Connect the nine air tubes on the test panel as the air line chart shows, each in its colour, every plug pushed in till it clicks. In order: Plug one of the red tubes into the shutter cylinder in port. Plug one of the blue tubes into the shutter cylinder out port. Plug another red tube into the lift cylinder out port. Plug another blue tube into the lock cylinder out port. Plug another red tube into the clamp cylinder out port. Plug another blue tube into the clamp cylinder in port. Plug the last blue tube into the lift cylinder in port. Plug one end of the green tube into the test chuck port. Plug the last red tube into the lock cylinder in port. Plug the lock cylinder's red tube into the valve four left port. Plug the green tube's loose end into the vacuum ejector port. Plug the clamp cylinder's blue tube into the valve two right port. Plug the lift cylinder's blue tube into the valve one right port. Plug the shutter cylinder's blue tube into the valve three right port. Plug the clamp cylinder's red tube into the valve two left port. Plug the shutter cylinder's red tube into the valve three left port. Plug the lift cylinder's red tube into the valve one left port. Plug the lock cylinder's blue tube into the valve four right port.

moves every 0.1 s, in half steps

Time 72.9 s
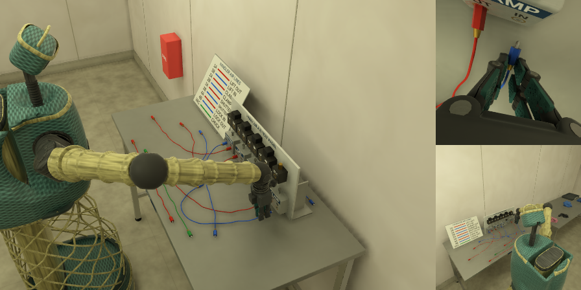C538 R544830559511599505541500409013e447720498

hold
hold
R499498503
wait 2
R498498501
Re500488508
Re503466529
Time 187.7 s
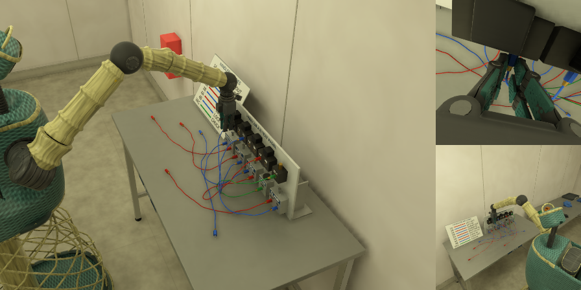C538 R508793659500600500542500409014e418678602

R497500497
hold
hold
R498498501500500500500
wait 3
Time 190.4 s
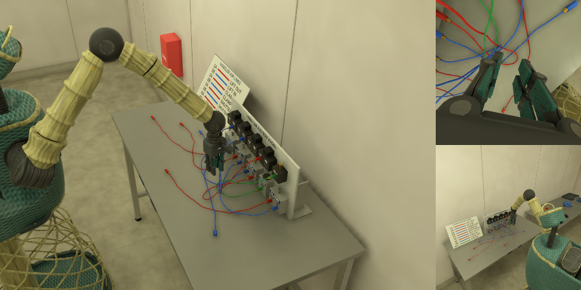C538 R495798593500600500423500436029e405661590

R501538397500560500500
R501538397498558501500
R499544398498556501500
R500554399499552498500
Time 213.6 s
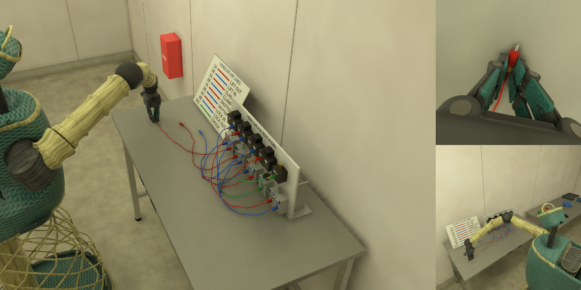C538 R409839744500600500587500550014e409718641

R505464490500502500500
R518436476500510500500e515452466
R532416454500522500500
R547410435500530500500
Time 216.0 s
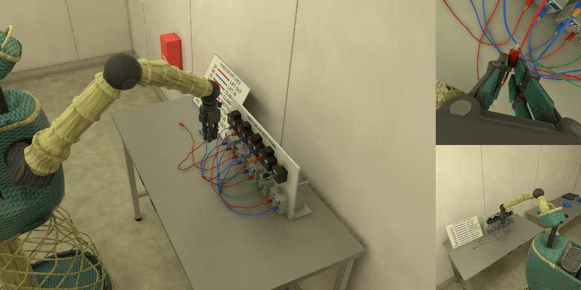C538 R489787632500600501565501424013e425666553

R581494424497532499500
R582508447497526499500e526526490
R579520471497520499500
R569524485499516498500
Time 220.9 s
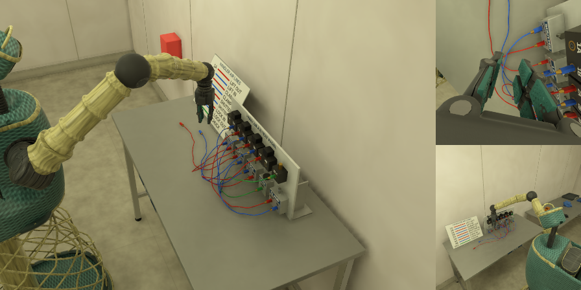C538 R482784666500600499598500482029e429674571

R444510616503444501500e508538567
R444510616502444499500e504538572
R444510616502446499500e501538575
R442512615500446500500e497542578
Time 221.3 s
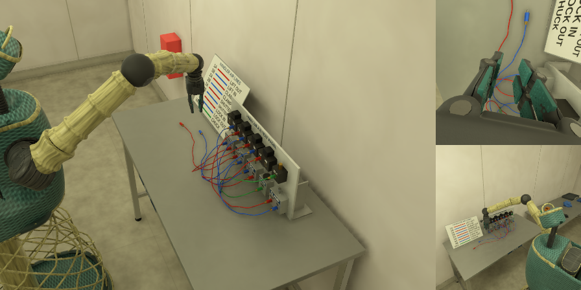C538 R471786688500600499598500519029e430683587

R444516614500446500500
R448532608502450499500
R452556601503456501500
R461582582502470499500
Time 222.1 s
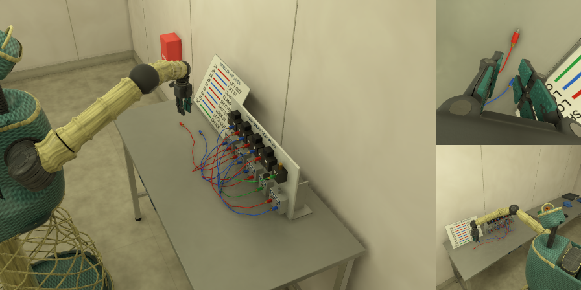C538 R453813725500600499576501565029e428709618

R491576518
R495558512
R498540507
R499522503
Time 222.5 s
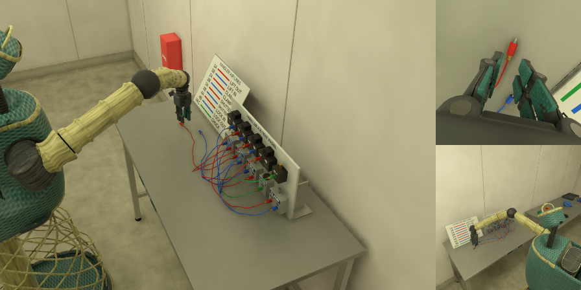C538 R451829728500600500576500565029e428718623

R498508501
hold
hold
R498512501500502500500
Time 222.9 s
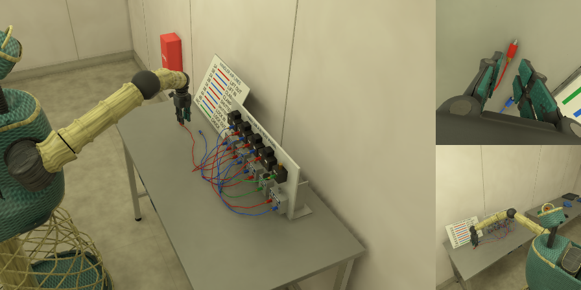C538 R451830729500600500577500564029e428718623

R498526501500504500500
R498536501500506500500
R498536501500506500500
R497530499500504500500
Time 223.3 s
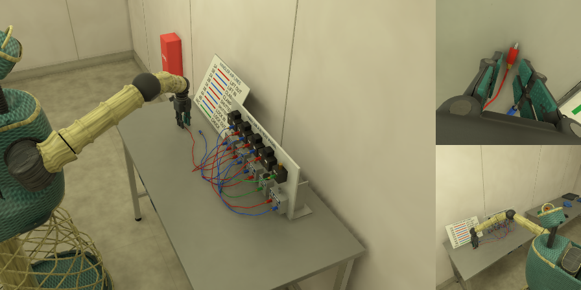C538 R451838729500600500579500561029e428722625

R497520499
R500508500
hold
R500498500500502500500
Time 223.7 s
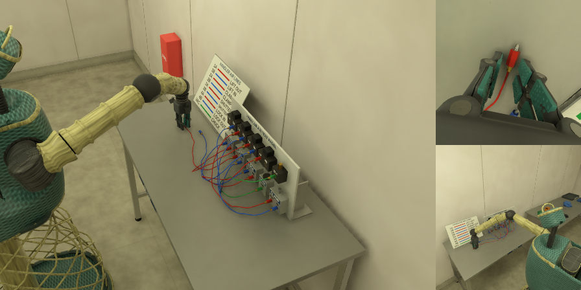C538 R451839729500600500579500561029e428723626

hold
hold
R500500500500500500471
hold
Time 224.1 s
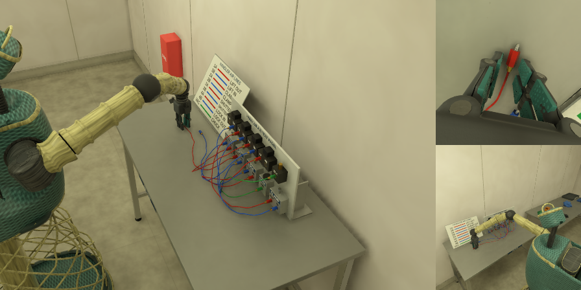C538 R451839729500600500580500560024e428723626

hold
hold
R500494500
R502474493500502500500
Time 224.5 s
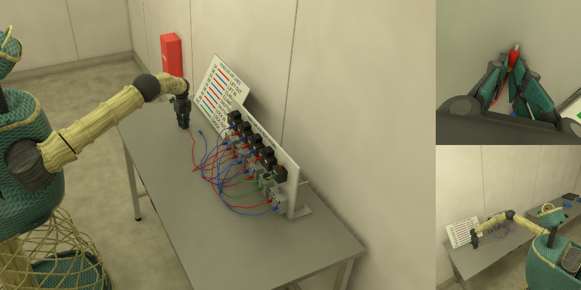C538 R451839728500600500580500560014e428723626

R507448483502508499500e507462477
R513418469502528499500e505434461
R519400454500548500500e496416455
R523392447498560501500e491408450
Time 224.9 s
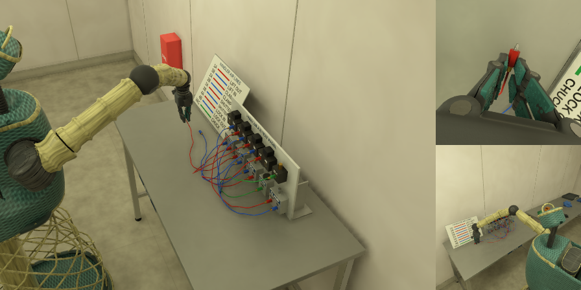C538 R454821721501600501592499538014e428710618

R523390445499564503500
R524392442499564503500
R525396440499564503500
R529408432498564501500
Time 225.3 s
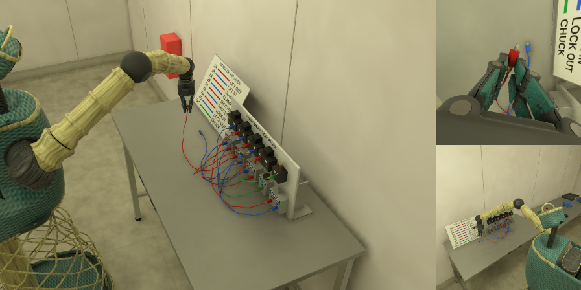C538 R460798708500600501600500491014e424690607

R532424423500564500500e484432442
R539446410500566500500
R545464398499566503500
R548476393499564503500
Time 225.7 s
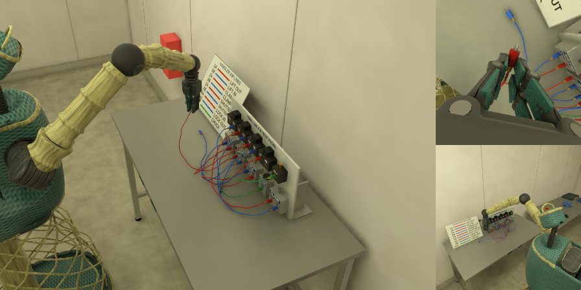C538 R469787688500600501584500446014e421676593

R552484392498562501500
R559492400498558501500e499474450
R564502415498552501500e509490462
R569516441498540501500
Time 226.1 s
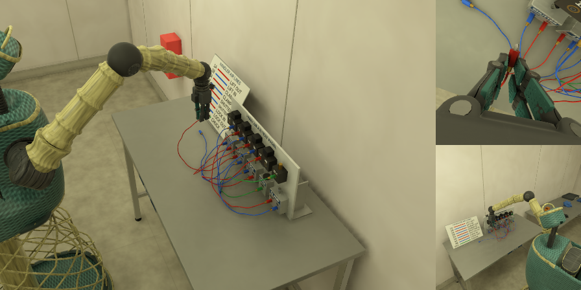C538 R482786668500600501555501416014e421670582

R569524466500528500500
R560526483499518498500
R551522488499512498500
R536516493499508498500
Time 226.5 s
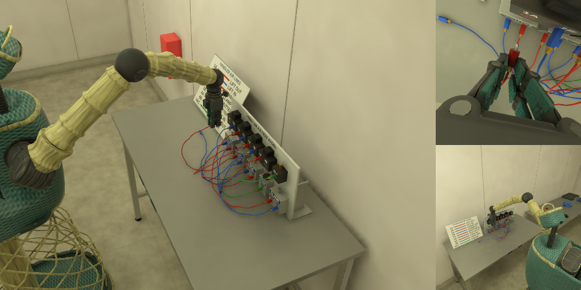C538 R494792664500600500543500410014e426676583

R524510497499506498500
hold
R503502501
hold
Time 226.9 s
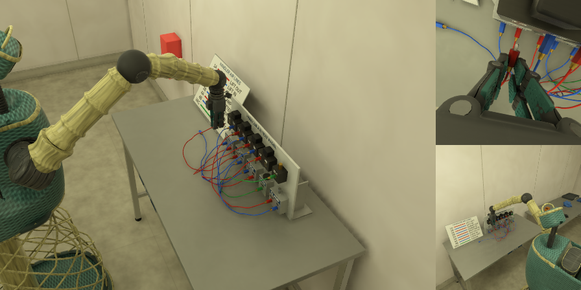C538 R497793664500600500542500409014e427678584

hold
R505498509501502502500
R510496520
R515498521
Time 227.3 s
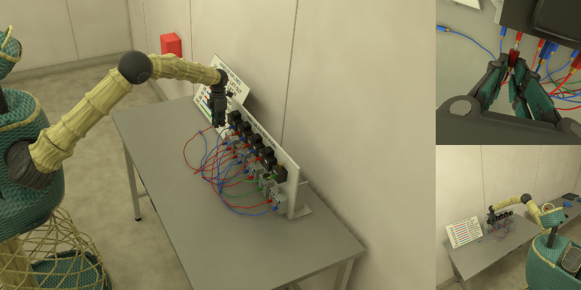C538 R498792666500600500541500409014e428679585

R515500514498500501500
R515498508
R514498506
R510500505
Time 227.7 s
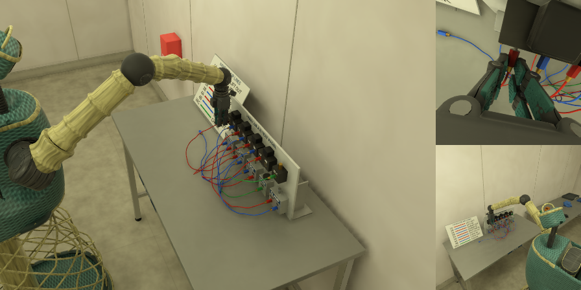C538 R501792668499600499541500409014e429682588

R508500504
R510500505
R513500507
R514500506
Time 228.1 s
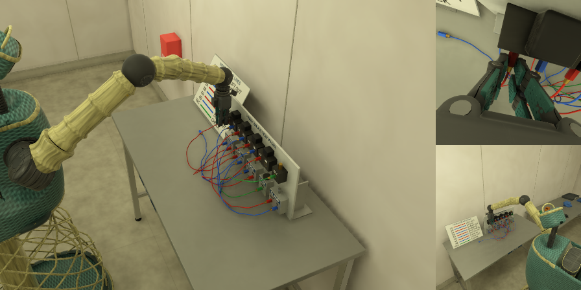C538 R503792669498600499541500409014e430684589

R515500508
R513500507
hold
R504500501
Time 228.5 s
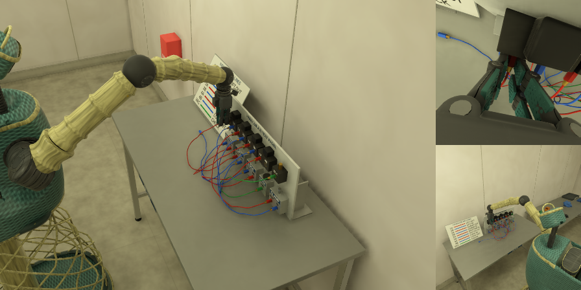C538 R503792669498600499541500409014e431685589

R497500499
R497500497
hold
hold
R498498501500500500500
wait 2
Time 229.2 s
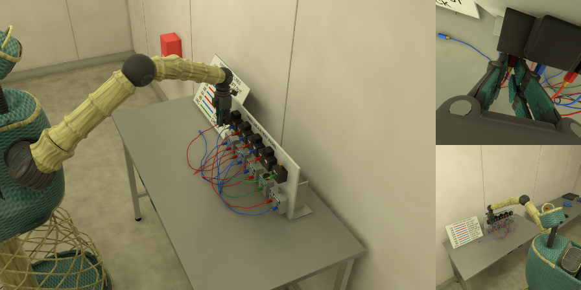C538 R503792669499600500541500409014e430684589

hold
R497498499500500500515
hold
R500498500
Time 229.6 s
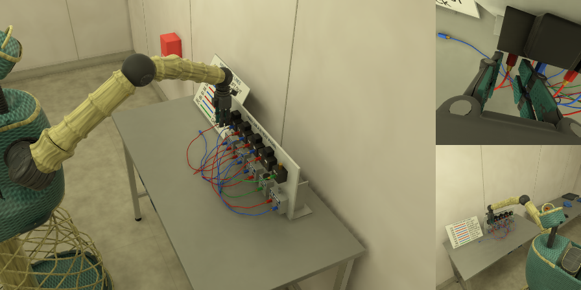C538 R503792669500600500541500409029e430683588

hold
R496494499
R481474493
R463456490500490500500
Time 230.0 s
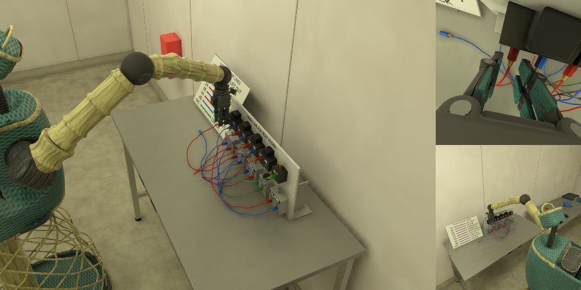C538 R501789668499600500542500409029e429681588

R443452499500468500500
R434464510500450500500
R436478518500440500500
R446488521499438503500
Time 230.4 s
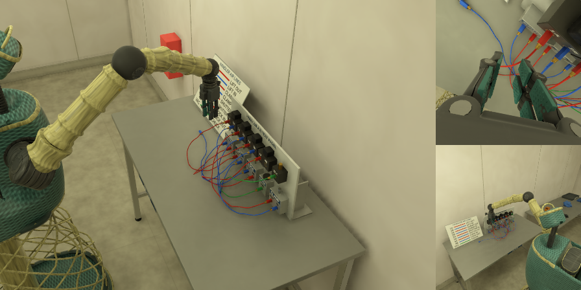C538 R489782670500600500569500427029e424673582

R454494527499438503500e510504486
R463502535500438500500e515514493
R471508542500440500500e516522505
R480510548500440500500
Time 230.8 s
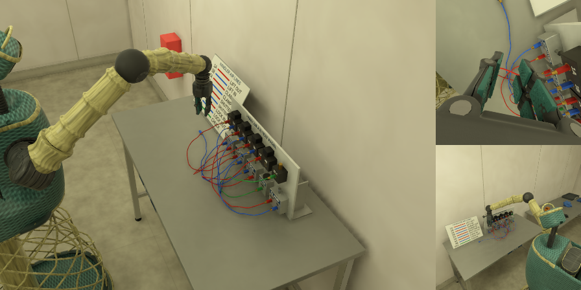C538 R480782677500600500594500466029e426676581

R486514555500440500500
R491520557500438500500
R491522559500438500500
R492534561500442500500
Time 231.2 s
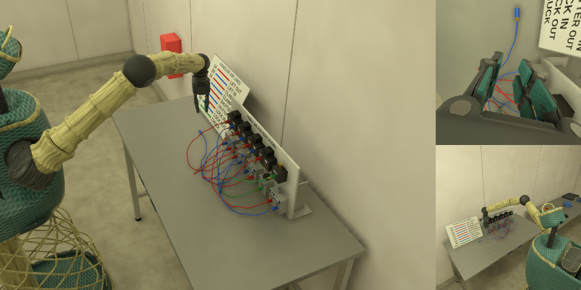C538 R478786689500600499599500512029e431684588

R493562565502448499500
R494590563502458499500e528578550
R497608551500476500500
R500614540500490500500
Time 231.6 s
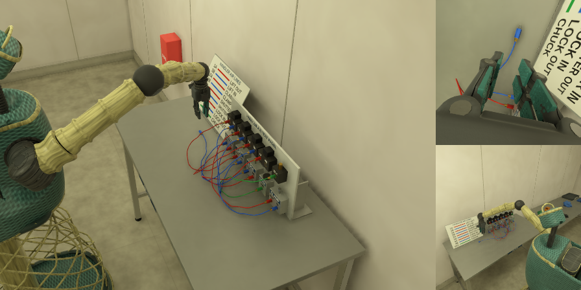C538 R477806703500600499591501542029e435699599

R499606532502498499500
R498592526
R500576519
R500558515
